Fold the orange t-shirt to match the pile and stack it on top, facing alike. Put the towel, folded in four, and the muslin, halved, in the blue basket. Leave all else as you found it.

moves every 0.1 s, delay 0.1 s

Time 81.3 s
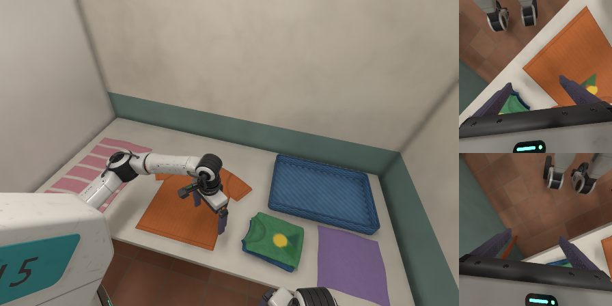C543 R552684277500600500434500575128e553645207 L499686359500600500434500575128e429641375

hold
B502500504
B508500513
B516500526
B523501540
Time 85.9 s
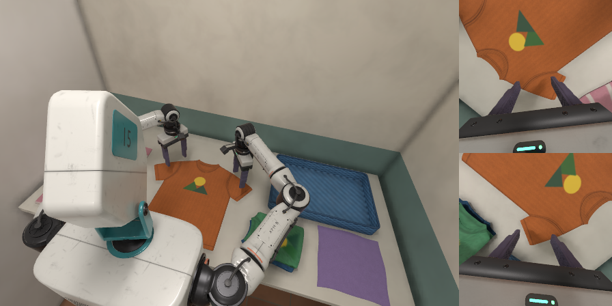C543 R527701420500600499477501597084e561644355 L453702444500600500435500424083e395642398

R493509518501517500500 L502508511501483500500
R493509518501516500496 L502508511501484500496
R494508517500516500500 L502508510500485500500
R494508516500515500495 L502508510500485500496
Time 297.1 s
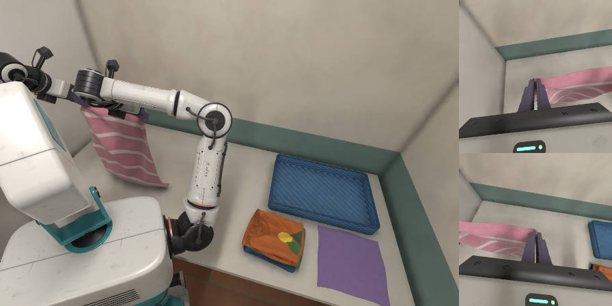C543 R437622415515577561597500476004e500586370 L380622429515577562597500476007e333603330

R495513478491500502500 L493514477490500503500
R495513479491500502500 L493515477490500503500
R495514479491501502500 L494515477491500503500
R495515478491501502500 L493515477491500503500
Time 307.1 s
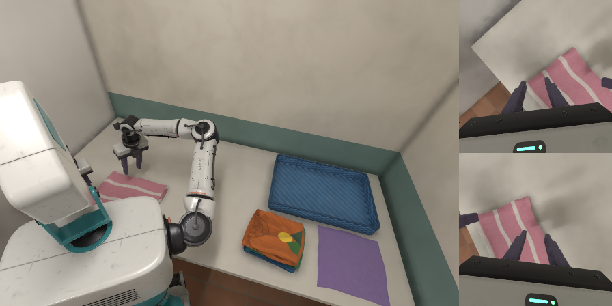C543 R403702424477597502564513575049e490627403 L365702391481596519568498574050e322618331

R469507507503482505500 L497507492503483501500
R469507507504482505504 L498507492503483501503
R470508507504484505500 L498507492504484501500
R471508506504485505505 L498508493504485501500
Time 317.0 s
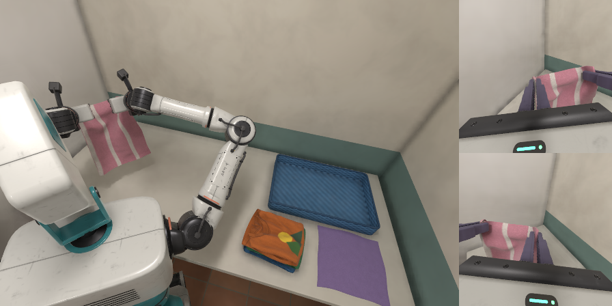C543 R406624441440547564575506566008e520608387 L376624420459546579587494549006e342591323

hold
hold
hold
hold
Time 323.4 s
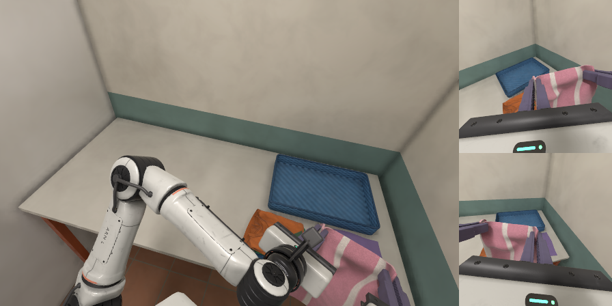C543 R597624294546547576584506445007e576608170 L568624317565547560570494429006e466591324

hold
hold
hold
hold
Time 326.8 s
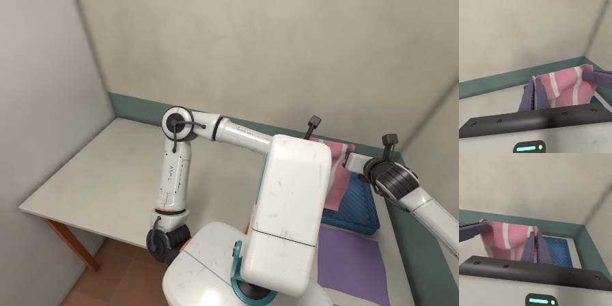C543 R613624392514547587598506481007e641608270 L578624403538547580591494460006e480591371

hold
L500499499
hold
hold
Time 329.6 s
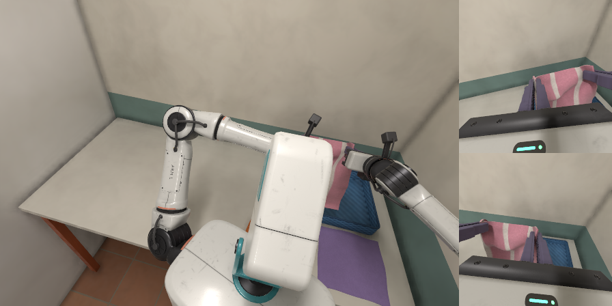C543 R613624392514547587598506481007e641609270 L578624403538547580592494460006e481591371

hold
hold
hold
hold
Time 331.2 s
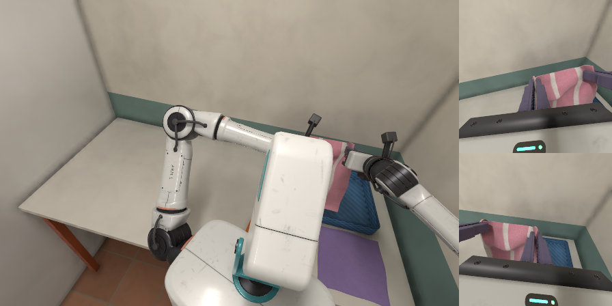C543 R613624392514547587598506481007e641609270 L578624403538547580592494460006e481591371

hold
hold
hold
hold
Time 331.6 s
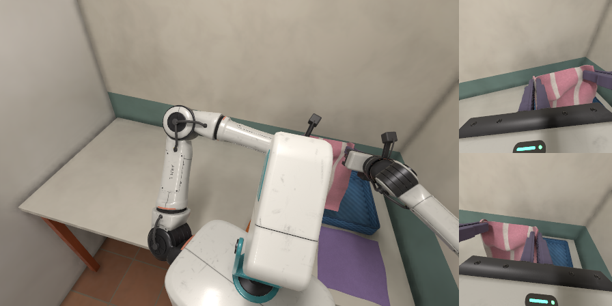C543 R613624392514547587598506481007e641609270 L578624403538547580592494460006e481591371

hold
hold
R505501507 L505501507
R510501515501499500500 L510501514501499500500
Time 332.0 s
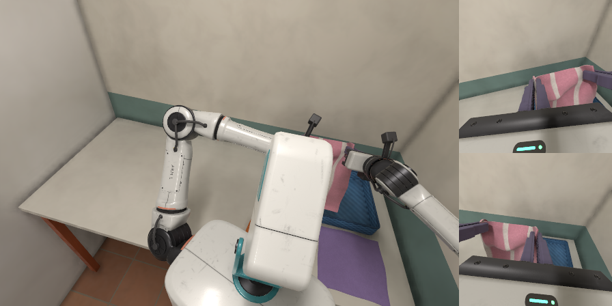C543 R614624392514547587598506481007e641609270 L578624404538546580592494460006e481592371

R515503522 L514503520
R517503525501498499500 L517502523501499499500
R519503529501498499500 L519502528501498499500
R522503532502498500500 L521503530
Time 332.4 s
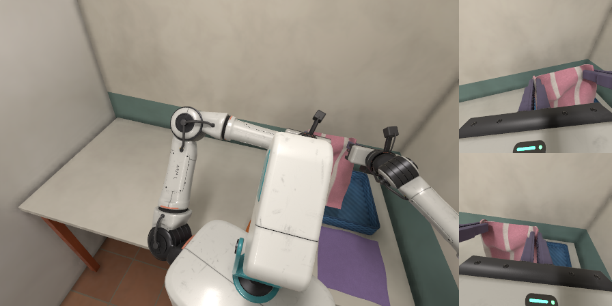C543 R620625403513546588598505483007e641612278 L584625413536545581592494462006e488595374

R524503534502498500500e497507522 L523504532502499500500
R524503535502498499500 L523503533502499499500
R524503535502499499500 L523503533502499499500e522511502
R524504535502499499500 L523504533502499499500e523511500
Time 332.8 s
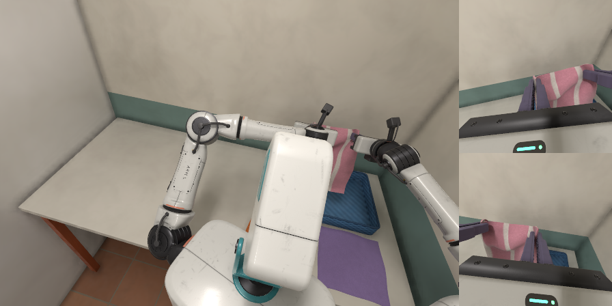C543 R630626418510544589599506486007e638616289 L594626428535544583593495464006e497600376

R523504533503499499500 L523505531502499499500
R521505531503499499500 L521505530502499499500
R518505527 L518505526503499499500
R515506524502499499500 L516506522
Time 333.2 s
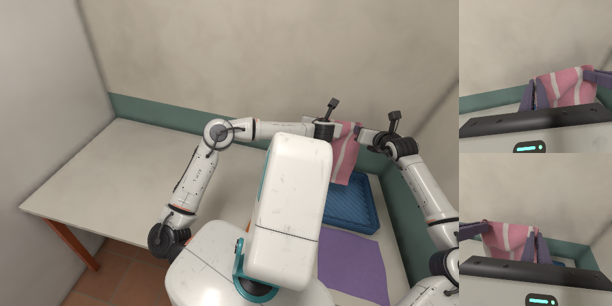C543 R640629433510542590599505487007e634622301 L603629442533542584594495466006e507606376

R514508520 L514509520502500499500
R513512518502500500500 L513513519502500499500
R512517518502500500500 L512517517
R511521517502500499500 L511520516502500499500
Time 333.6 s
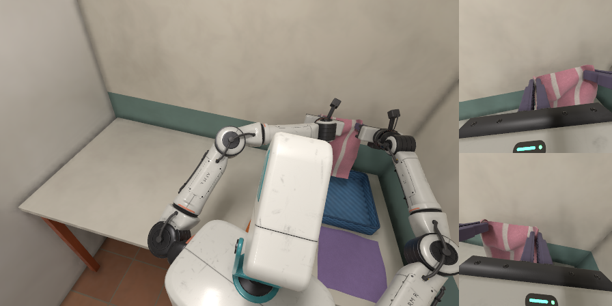C543 R645633442509540591599505488007e629628310 L609634451533540586594495466006e514613377

R510522515502500499500 L510522515
R508522513 L509522513502500500500
R506519509 L507520508
R504516505501500500500 L503517505
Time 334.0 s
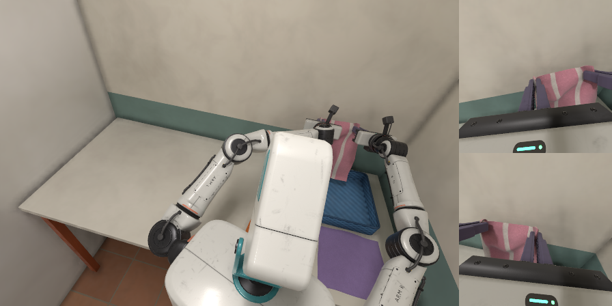C543 R649643448509538592599505488007e625635315 L613643457533538586594496466006e519620378

R501513500 L501513499
R499511494499500500500 L499510494499500500500
R497509487497500500500 L496509488497500501500
R495508482495500501500 L494508482495500501500
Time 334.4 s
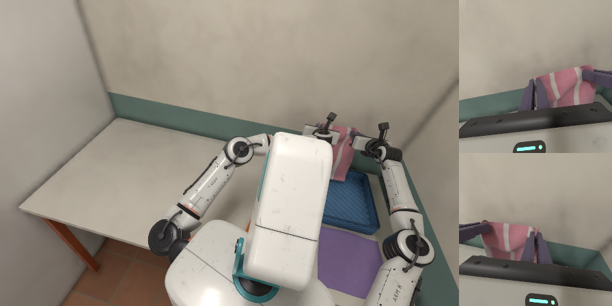C543 R650649447510539592599505488007e630636312 L613649456533538586594496466006e518620379

R493508477494499502500 L494508477494500501500
R492508474493499502500 L493508475493500502500
R493509472493500502500 L492508474492500502500e493489499
R492508472492500502500 L492508472492500502500
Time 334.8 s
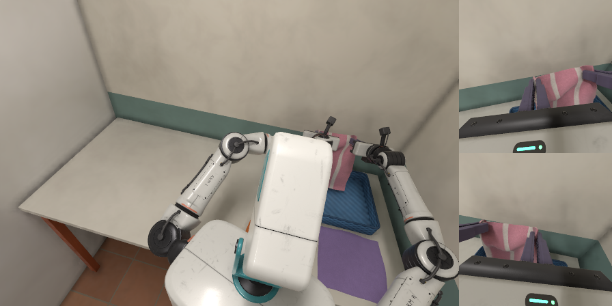C543 R647653437509547588599506487007e637632302 L611653446533547582594494466006e514616379

R492509473492500502500 L492509472492500503500
R492510474492499502500 L493510474492499503500
R493511475492499502500e506491484 L493511476492499502500
R493512475492500503500e505492486 L493512475492500502500
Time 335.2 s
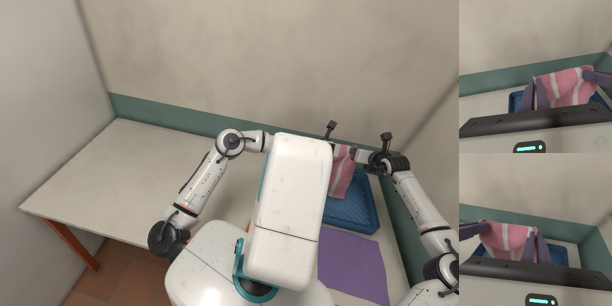C543 R644656426508556583599506486007e640630296 L608656435531556577594493467006e512614379

R492512474491500503500 L492513475492500503500
R493514474491499503500 L493514474492500503500
R493514474491499502500 L493514474491500502500
R493514474491500502500 L493514475491500502500
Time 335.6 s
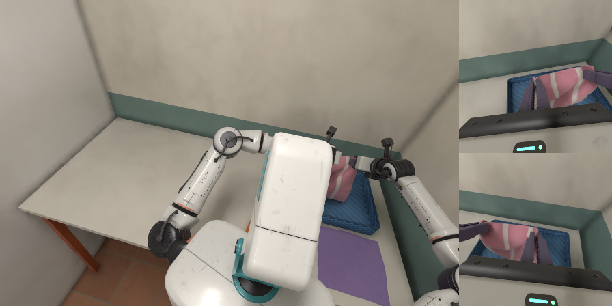C543 R642663414505567574599508485007e643627289 L605663422529567568594492468006e510613380

R493514476491500503500 L493514477491499503500
R494515478491499503500 L495515478491500503500
R495515480491499502500 L495515480492500503500
R494515482491500502500 L494516481492500502500
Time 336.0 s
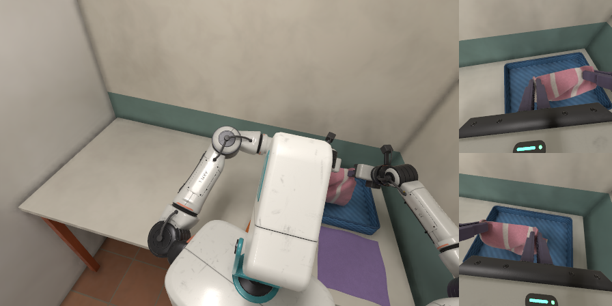C543 R639669403503576565598509484007e645627285 L603669412527576559595491469006e510614381

R494517482492500502500 L495517481492500502500
R495517483492500503500 L495518483492500502500
R496517484492500503500 L496517485492500503500
R496515486493500502500 L496515487492500502500
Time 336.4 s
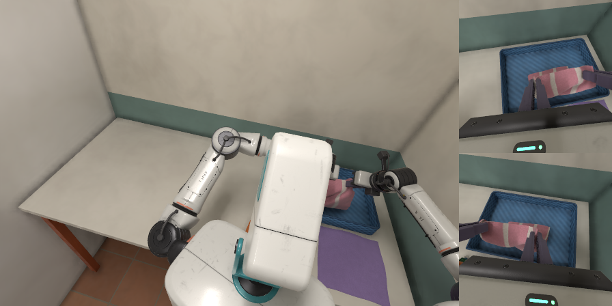C543 R637676395501583555598511483007e646627284 L601676404525583549595490470006e510617382

R497512489494500501500 L497512489494500501500
R498508492496500501500 L498508492496500501500
R499504496 L499504496
R500502498499500500500
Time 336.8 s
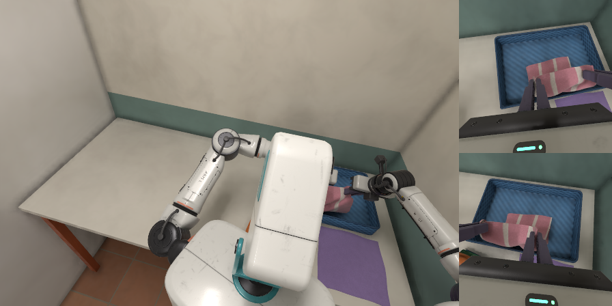C543 R636680391499587549598511482007e646628284 L600681400523587543595489471006e510618383

hold
hold
hold
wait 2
R501505502499499501500 L500506501
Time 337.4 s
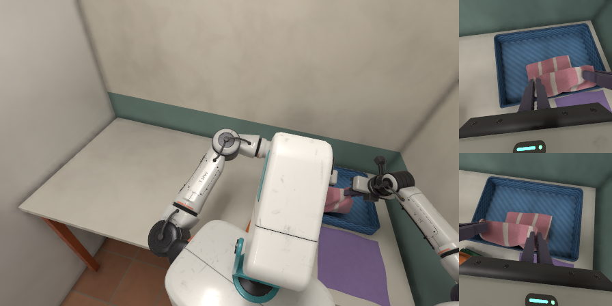C543 R636681391500588548598510482007e646628284 L600681400523588542595489471006e510618383

R501512504 L501512503499499501500
R502518506499500500500 L502518505498499501500e504506501
R503520507498500500500 L503520506498500500500
R503521507 L503520507498500500500
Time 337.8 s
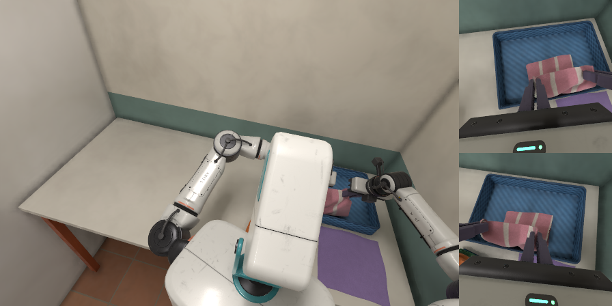C543 R636687393499588547598511482007e645630287 L600687401522589541595489472006e511621384

R503521509499499501500 L503520508
R505519510 L504519509499499500500
R504517512499499500500 L504518511
R505517515499499500500 L504517513500499500500
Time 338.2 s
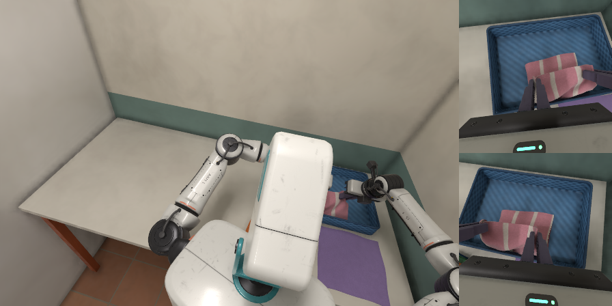C543 R638696397497589545598511483007e644635293 L602695405522589539596489473006e513627385

R505516516499498500500 L505516514499498500500
R506515516 L505515514499498500500
R506514516500498500500 L505514514500498500500
R506512516 L505513513500499500500
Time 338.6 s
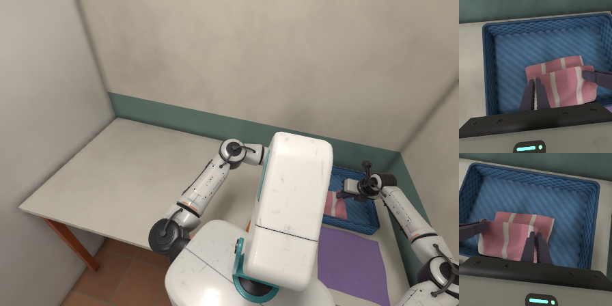C543 R640703404496590543598511485007e640640301 L603703412520590539596489475006e516632385

R506511515500499500500 L505511513499499500500
R505511515499499500500 L504511514499498500500
R505511516499498500500 L505510514
R505510514 L505510512500499500500
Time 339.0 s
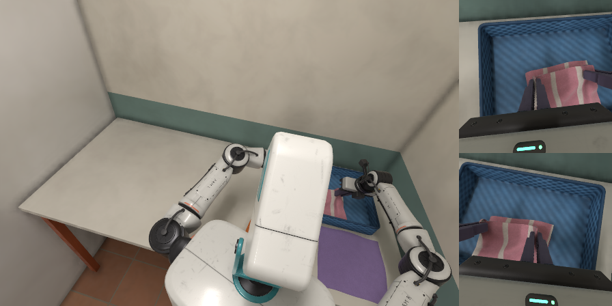C543 R642708411495591542599512487007e634645310 L605708418519590538597489478006e519637384

R505508513 L504508511500499500500
R504506511500499499500 L503506509500499500500
R502505507 L502504507
R501502503 L501503503
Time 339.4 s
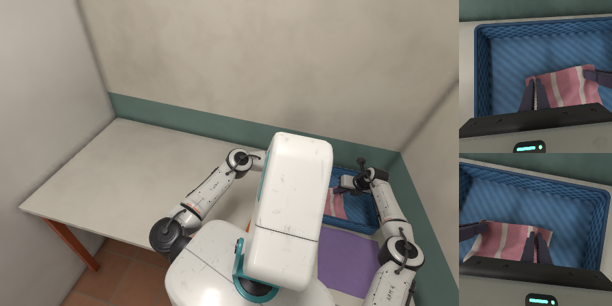C543 R644711416494591541599511489007e627648316 L607711422518591538597489479006e521640383

R501500501
hold
hold
R500502500 L500502500
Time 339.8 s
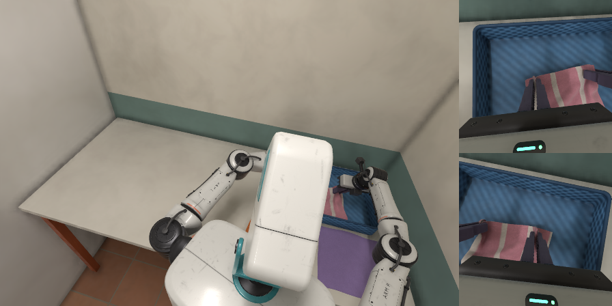C543 R644711417495591542599511489007e626648316 L607712423518591538597489479006e521640383

R500505500 L500504500
R500506500 L500505500
R500505500500500500505 L500505500500499500504
R501503500 L499503500
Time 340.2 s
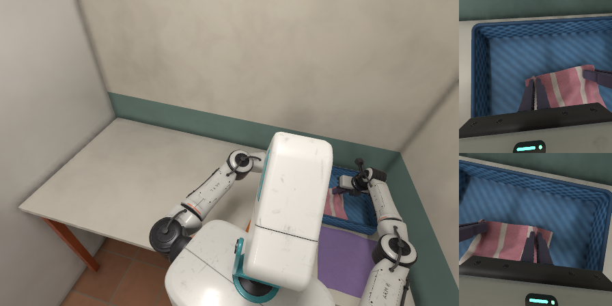C543 R644713417495591542599511489007e627649317 L607713423518591538597489479006e521641383

R503501499500499500517 L498501501500500500514
R504500499 L496500502
R506500499500500501512 L495500501500500500522
R507500499 L495500501
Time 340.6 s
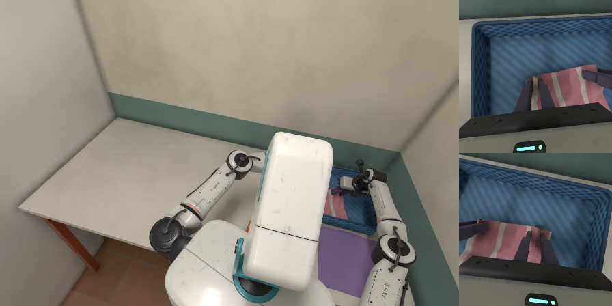C543 R646714416495591542599511489033e626650317 L606714423518591538597489479029e520641384

R507499499500500500512 L495500501500500500510
R507499499 L495500501
R505500499 L495500501
R504501499
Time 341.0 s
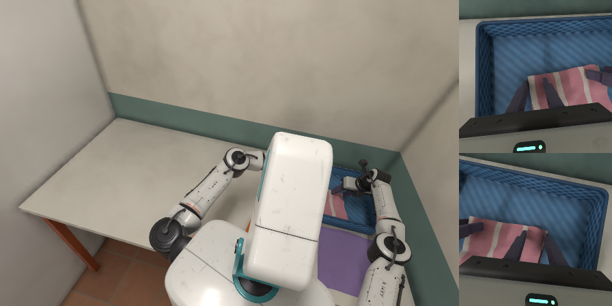C543 R649714416494591542599511489048e624650318 L604714423518590538597489479040e518640386

L498500500
R501500500
hold
hold
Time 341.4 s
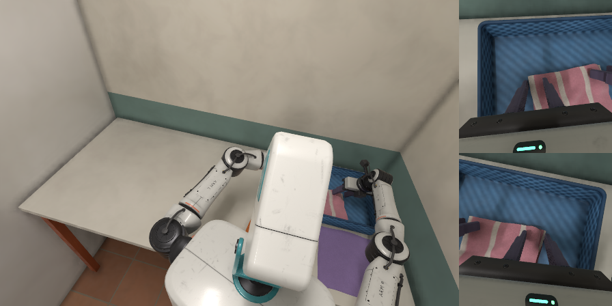C543 R650714416494591542599511489048e624651319 L603714423518591538597489479040e517640386

R501493498499503500500 L500493499499502501500
R502485497499506499500 L500486497499504501500
R503479495498509499500 L500479496499506502500
R502477494498510500500 L500477495499508503500
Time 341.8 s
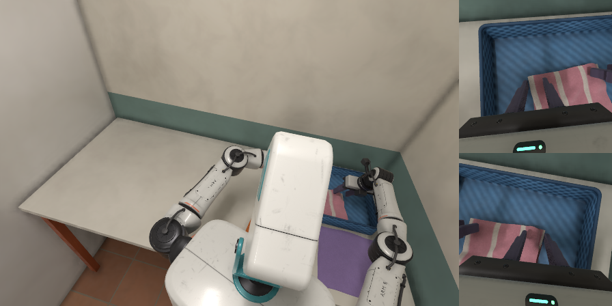C543 R650711415497591541598510485048e625648317 L603711423519591537597490477040e517638386

R503479494498511500500 L500479494498508502500
R503483492498511500500 L499483493498508502500
R502488490497511500500 L500488492499510503500
R503492487497512501500 L501492489499511503500
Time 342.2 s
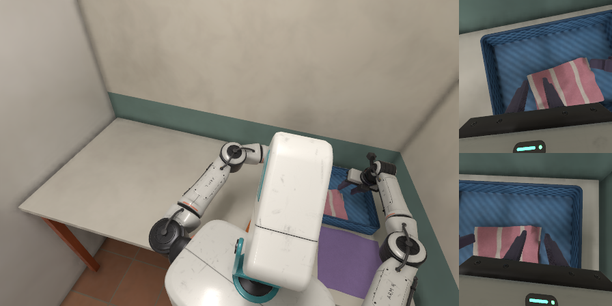C543 R651701412504592538594509467048e629641314 L603701420520593532593493463040e515634386

R502494484498513502500 L502494485499511503500
R503495479497514502500e511486484 L502494481499512503500
R504494476497514502500 L503495477499514504500
R503495473497515502500 L503495475499515504500
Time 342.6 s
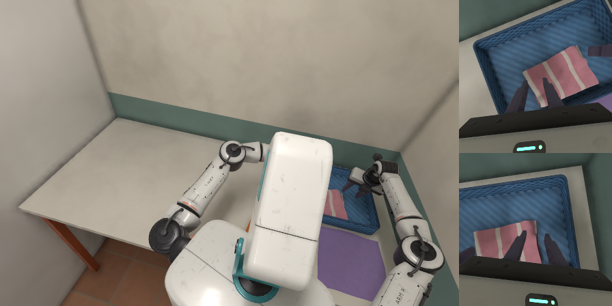C543 R653698404510594533585509448048e634635307 L604698412521594527585496447040e515632386

R503496471497516502500 L504496472499516503500
R504496469497516502497 L504496470499517503500
R503496468497516502500 L505496470499517503500
R503497467496516502500 L506497469500516502500
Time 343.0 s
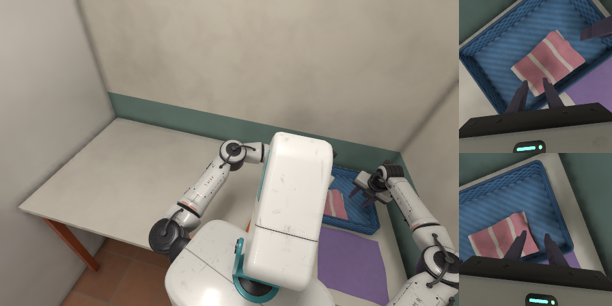C543 R655696391514595526569509429048e640630297 L606696400522595520569500428040e516631385

R504497467496516502500 L505497468500516502500
R504497467497516502500 L505497469499516502500
R503497468497516501500 L505497470499516502500
R503497469497515501500 L505498470500515502500
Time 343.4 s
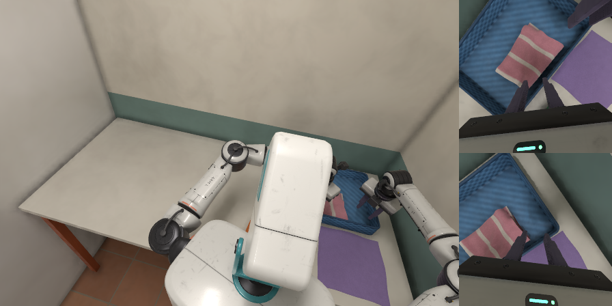C543 R657695377517597518549507413045e643626289 L609695387523596514549501413040e518630383

R503497472498513501500 L504498472500514501500
R503498474498512500500 L504498475500513501503
R502499477498511500500 L504498479499511500500
R502499480498509500500e501494490 L503498481499509500500
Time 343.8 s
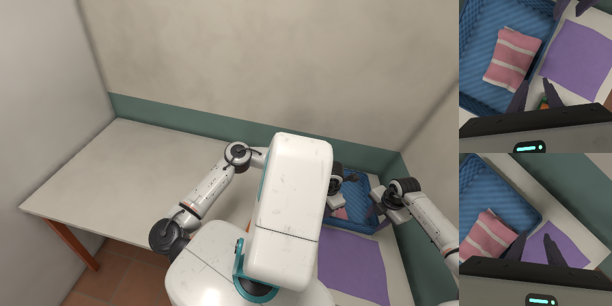C543 R659694364520597511531505405045e646624281 L611694375524597510530502405040e521630381

R501499485498507500500 L502499485500508500500
R501499489499505500500 L502499490500506500500
R501500494499503500500 L501500495
hold
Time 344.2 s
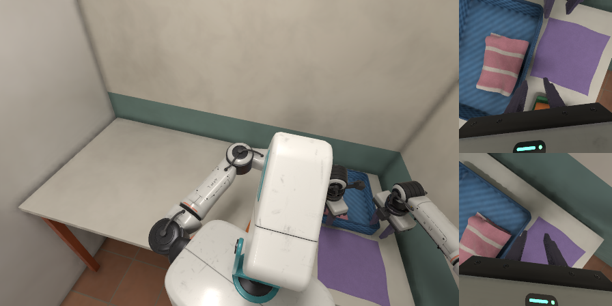C543 R659694359521597508522503403045e646623278 L612693369525597507520502402043e522630380

L500500500
hold
hold
hold
R500503495500502500500 L501503495500502501500
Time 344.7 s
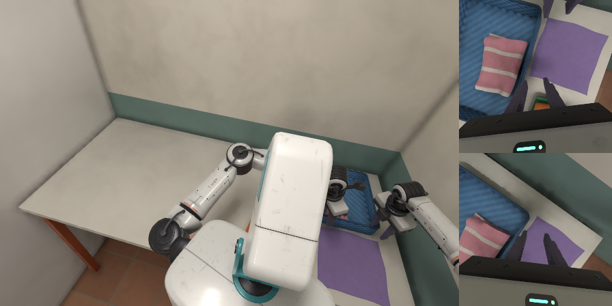C543 R659694358521597507521503402045e646623278 L612693369525597507520502402043e522630380

R500506489500504501500 L502507490500504501500
R501509484500506502500 L502509485500506502500
R501511482499508502500 L502511483499508502500
R502512479499509501500 L503513480499509502500
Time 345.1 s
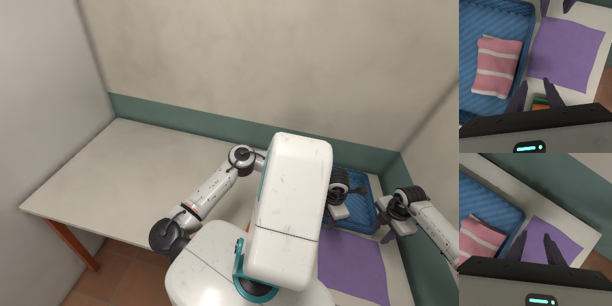C543 R660697353520598506514503401045e648624274 L613696364523597505513502401043e525632379

R502513477499510501500 L503514479499509502500
R502514476498510502500 L503514477499509502500
R501516477498509502500 L503515478499509502500
R501516479499509501500 L503516480499508502500
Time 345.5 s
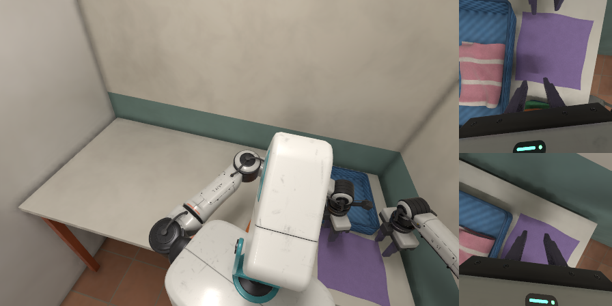C543 R661703343519598501499501400045e650627267 L615703355520598500499500400043e529636375

R501515482499508501500 L503515483500507501500
R501515486499506501500 L502515487500506501500
R501515490499505501500 L502515491499505501500
R501514494499504500500 L501514494499504500500
